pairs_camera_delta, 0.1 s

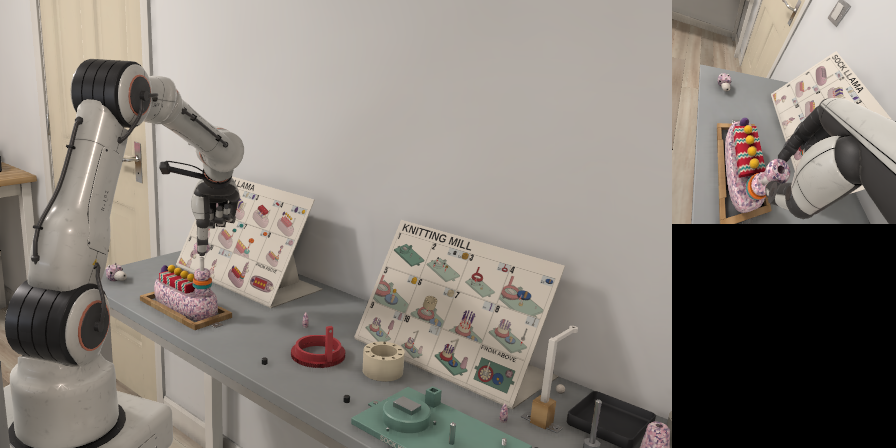R -321 46 1692, -12 96 27, -16 -29 94, 18, tips 21 38 177, 22 92 178, 9 64 89, -14 60 80, -31 59 72. Base. Camera 1552, 3 -96 -29

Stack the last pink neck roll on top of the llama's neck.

position x=+0 y=+7 z=+2 rotation rx=-1.2 ry=-0.1 rz=+0.2 grip=-15 thumb thumb_x=+1 thumb_y=+11 thumb_z=-3 index index_x=+1 index_y=-11 index_z=-3 middle middle_x=+0 middle_y=+0 middle_z=+0 ring ring_x=-1 ring_y=+0 ring_z=+1 little little_x=+1 little_y=+0 little_z=+0 | base forward=+0 left=+0 turn_left=+0.0
